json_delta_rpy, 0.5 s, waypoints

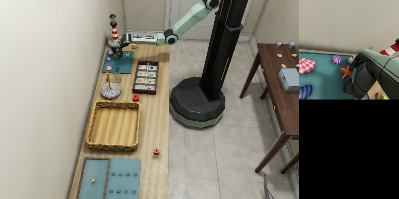R 763 -209 43, 0 0 -100, 45 -90 0, 11, tips 22 35 129, 23 76 131, 8 53 78, -13 50 69. Base. Camera 1041 1440 1522, -20 -59 -79, -94 33 0

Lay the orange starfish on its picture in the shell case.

{"arm": {"position": {"x": -9.2, "y": 26.5, "z": 31.1}, "rotation": {"roll": -2.5, "pitch": -6.2, "yaw": 4.8}, "grip": 0.00, "thumb": {"thumb_x": 0.0, "thumb_y": 2.9, "thumb_z": -1.2}, "index": {"index_x": 1.0, "index_y": -4.0, "index_z": -2.0}, "middle": {"middle_x": 0.0, "middle_y": -0.5, "middle_z": 0.7}, "ring": {"ring_x": 0.0, "ring_y": 1.0, "ring_z": 0.0}}, "base": {"forward": -0.1, "left": 0.0, "turn_left": 0.0}}
